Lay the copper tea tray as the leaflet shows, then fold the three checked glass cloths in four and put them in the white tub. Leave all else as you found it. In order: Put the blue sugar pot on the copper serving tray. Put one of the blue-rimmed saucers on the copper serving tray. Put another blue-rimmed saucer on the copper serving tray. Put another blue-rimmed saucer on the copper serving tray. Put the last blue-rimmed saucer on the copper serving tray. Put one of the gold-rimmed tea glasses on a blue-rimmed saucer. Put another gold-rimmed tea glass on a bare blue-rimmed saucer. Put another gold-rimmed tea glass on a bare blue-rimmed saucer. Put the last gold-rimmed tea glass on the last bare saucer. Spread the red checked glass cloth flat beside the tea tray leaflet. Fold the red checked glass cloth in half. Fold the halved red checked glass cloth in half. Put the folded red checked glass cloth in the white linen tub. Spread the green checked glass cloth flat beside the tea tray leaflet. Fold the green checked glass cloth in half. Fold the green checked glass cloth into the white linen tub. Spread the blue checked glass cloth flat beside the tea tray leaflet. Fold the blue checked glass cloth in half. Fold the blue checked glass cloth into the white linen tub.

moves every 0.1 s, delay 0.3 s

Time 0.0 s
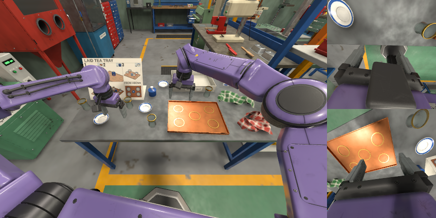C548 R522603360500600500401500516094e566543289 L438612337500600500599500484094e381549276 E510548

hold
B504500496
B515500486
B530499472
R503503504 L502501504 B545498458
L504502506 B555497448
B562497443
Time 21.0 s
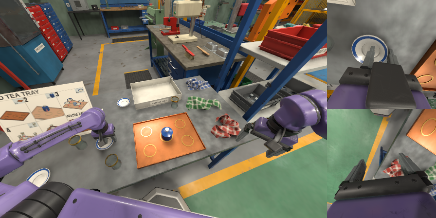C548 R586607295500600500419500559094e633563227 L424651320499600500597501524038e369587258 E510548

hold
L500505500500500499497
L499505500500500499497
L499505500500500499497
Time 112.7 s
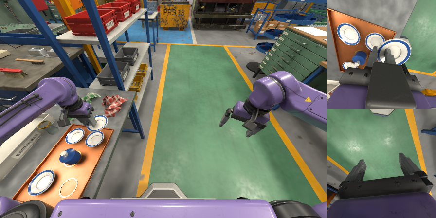C550 R574606308500600500411500545094e632562248 L410618321500600500600500498025e367578251 E500550

B507500573
B507500578
R499499501 B508500581
B508500584
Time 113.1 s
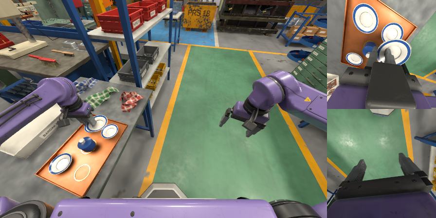C550 R574606308500600500411500545094e632562248 L410618321500600500600500498025e367578250 E500550

B508500587
L499500499 B508501589
B509501591
B509501592
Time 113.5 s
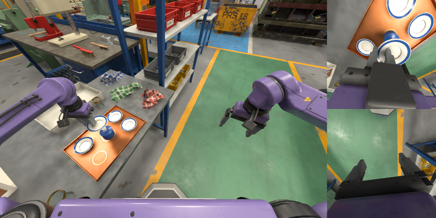C550 R574606309500600500411500545094e632561249 L410618321500600500600500498025e367578250 E500550

B508501592
B508501591
R500500499 B509501590
B509501589
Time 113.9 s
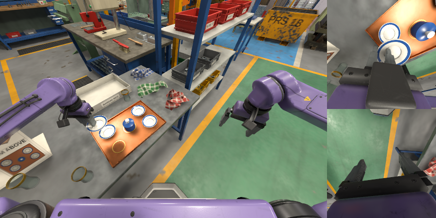C550 R574606309500600500411500545094e632561249 L410618321500600500600500498025e367578250 E500550

B508501587
B507501583
B507501580
B507501576
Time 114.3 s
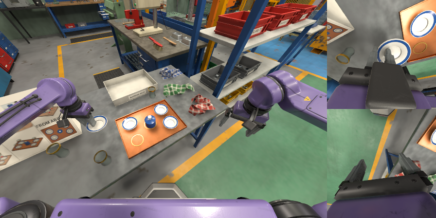C550 R574606309500600500411500545094e632561249 L410618321500600500600500498025e367577250 E500550

L501499500 B507501572
B507500566
B506500561
R501500499 B505500556
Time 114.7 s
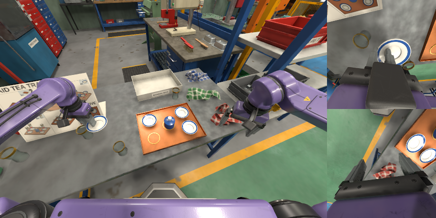C550 R574606309500600500411500545094e632561249 L410618321500600500600500498025e368577250 E500550

B504500550
L500499500 B504500543
B503500536
L501500501 B503500530
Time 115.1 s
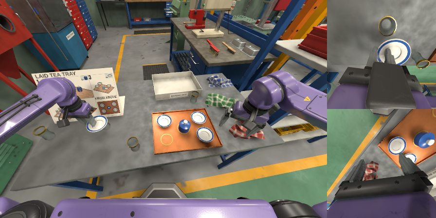C550 R574606309500600500411500545094e632561248 L410618321500600500600500498025e368577250 E500550

B502500523
B502500515
R501500499 L501500501 B501500507
hold
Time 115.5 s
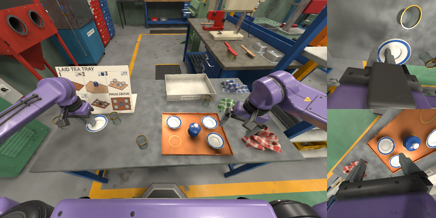C550 R574606309500600500411500545094e632562248 L410618321500600500600500498025e368578250 E500550

R501500499
L501499500
hold
hold
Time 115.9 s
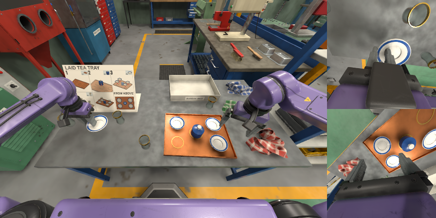C550 R574606309500600500411500545094e632562248 L410618321500600500600500498025e368578250 E500550

hold
L507500499
L516500498
L531501497
L544501496
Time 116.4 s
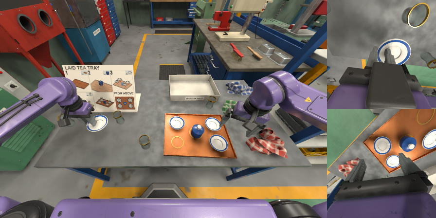C550 R574606308500600500411500545094e632562248 L410618321500600500600500498025e368578251 E500550

L557501495500499500500
L565501493500499500497
L569501493e519507545
L570501492e525507549
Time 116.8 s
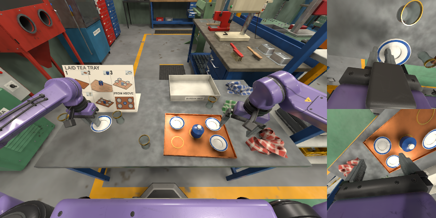C550 R574606308500600500411500545094e632562248 L417618321500600500600500498025e369578254 E500550

L571502492500499499500e527506549
L571502493e532503550
L571502493e537501550
L571501493e543500550
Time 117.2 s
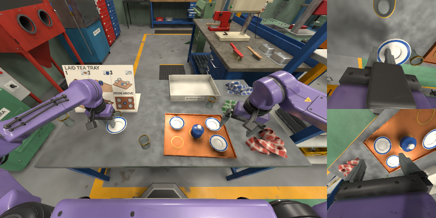C550 R574606308500600500411500545094e632562248 L434619319499600500600501499025e373580267 E500550

L571501492500499500500e545498548
L571501492e551497546
L571502492500499499500e553498542
L571501493500499499500e556496538
